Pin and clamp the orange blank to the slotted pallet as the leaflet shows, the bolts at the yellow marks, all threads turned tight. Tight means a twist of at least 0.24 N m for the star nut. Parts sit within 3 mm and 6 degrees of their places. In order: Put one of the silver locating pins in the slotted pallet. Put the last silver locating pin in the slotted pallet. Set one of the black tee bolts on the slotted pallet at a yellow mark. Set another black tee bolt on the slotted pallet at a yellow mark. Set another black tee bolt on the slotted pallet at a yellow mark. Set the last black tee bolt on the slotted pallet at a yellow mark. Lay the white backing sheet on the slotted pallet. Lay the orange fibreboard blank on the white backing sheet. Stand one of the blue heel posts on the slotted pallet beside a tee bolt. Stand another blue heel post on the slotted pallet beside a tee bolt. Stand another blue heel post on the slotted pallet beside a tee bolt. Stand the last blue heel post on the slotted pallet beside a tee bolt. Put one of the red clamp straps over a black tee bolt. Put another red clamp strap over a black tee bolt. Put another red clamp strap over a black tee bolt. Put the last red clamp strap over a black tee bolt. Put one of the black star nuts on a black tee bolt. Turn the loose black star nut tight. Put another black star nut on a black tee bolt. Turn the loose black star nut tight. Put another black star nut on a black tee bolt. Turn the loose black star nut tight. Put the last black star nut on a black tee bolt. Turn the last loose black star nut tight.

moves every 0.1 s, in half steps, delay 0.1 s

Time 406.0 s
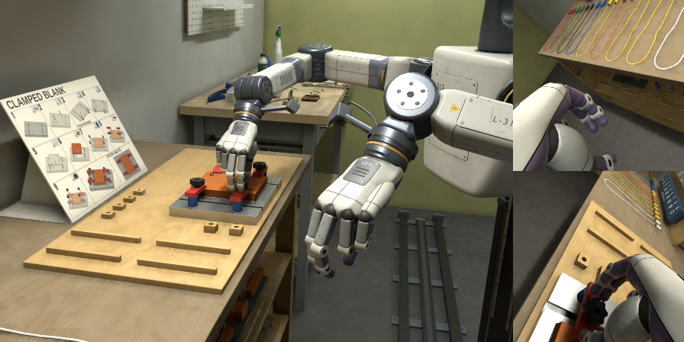C517 R494606562499600496470496405040t514519625i524574625m506574625r490540566l478539559e540549658 L530586422496600499572504569032t515477624i523430626m506430625r490460566l478461559e625551405

hold
hold
R502500500502530500500
R502502500502558498500
R502500500500574500500e503510505
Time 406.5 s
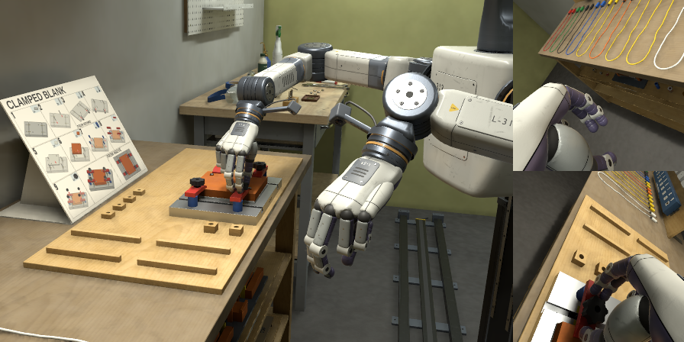C517 R494606562499600498452497412039t515519625i524574625m506574625r490540566l478539559e541547659 L529586422496600499572504569032t515477624i523430626m506430625r490460566l478461559e625551405

R502500500500582500500e495540497 Le502492500
R500500500500590500500e486558482
R498500498500598502500
R498498498500608502500
R498498498500600502500
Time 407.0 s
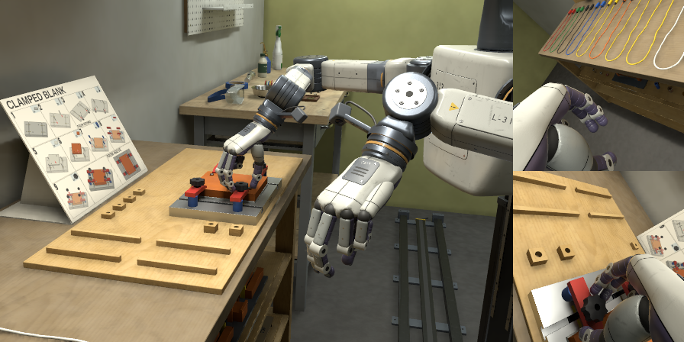C517 R494606562497600499404497474039t515519625i524574625m506574625r490540566l478539559e535557652 L530586422496600499572504569032t515477624i523430626m506430625r490460566l478461559e625550405

R500498498502572500500
R500500500502540498500t500510500i500490500m500489500
R500502500502518498500t500511500i500489500m500488500
Rt500512500i500489500m500489500
Rt501507498i499497499m500498498
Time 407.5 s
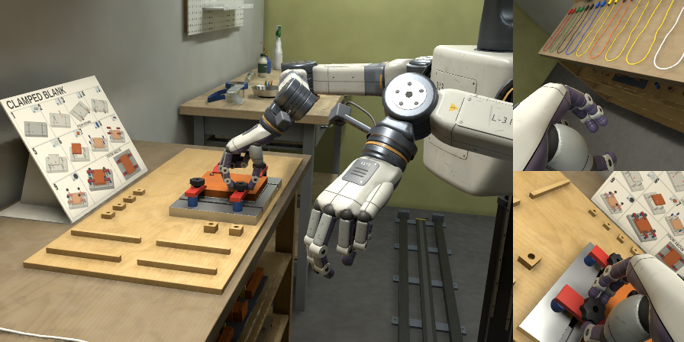C517 R494606562496600500400496509027t514525625i524567626m506567627r490540566l478539559e529558643 L529586422496600499572504569032t515477624i523430626m506430625r490460566l478461559e625550405

Rt503524491i498491496m499491494r500500497l501501498
Rt505538482i497483493m499483490
Rt505539482i497480493m499481491r500500497l501501497
Rt505539481i497478492m500479491r500500497
Rt506539482r500500497l500500498
